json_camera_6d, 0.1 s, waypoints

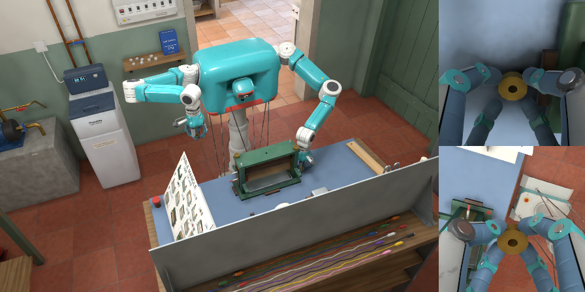R -99 -46 1459, 7 73 68, 18 -68 71, 20, tips 0 -16 123, 17 0 123, 0 18 123, -17 0 123. L 422 108 1695, 8 74 67, -44 63 -64, 31, tips 0 22 123, 22 0 123, 0 -22 123, -22 0 123. Base. Camera 1292, -8 -73 -67
{"right": {"position": [-0.099, -0.046, 1.459], "rotation": [-0.982, -0.070, 0.178, 0.178, -0.679, 0.712], "gripper": 0.020, "thumb": [0.000, -0.016, 0.123], "index": [0.017, 0.000, 0.123], "middle": [0.000, 0.018, 0.123], "ring": [-0.017, 0.000, 0.123]}, "left": {"position": [0.422, 0.108, 1.695], "rotation": [0.892, 0.243, -0.381, -0.444, 0.629, -0.639], "gripper": 0.031, "thumb": [0.000, 0.022, 0.123], "index": [0.022, 0.000, 0.123], "middle": [0.000, -0.022, 0.123], "ring": [-0.022, 0.000, 0.123]}, "base": [0.000, 0.000, 0.000]}

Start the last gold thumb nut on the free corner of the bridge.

{"right": {"position": [-0.098, -0.047, 1.459], "rotation": [-0.981, -0.070, 0.182, 0.181, -0.679, 0.711], "gripper": 0.005, "thumb": [0.000, 0.001, 0.114], "index": [-0.006, 0.000, 0.108], "middle": [0.000, -0.008, 0.108], "ring": [0.007, 0.000, 0.109]}, "left": {"position": [0.423, 0.111, 1.699], "rotation": [0.896, 0.243, -0.371, -0.437, 0.632, -0.640], "gripper": 0.031, "thumb": [0.000, 0.022, 0.123], "index": [0.023, 0.000, 0.123], "middle": [0.000, -0.022, 0.123], "ring": [-0.022, 0.000, 0.123]}, "base": [0.000, 0.000, -0.001]}
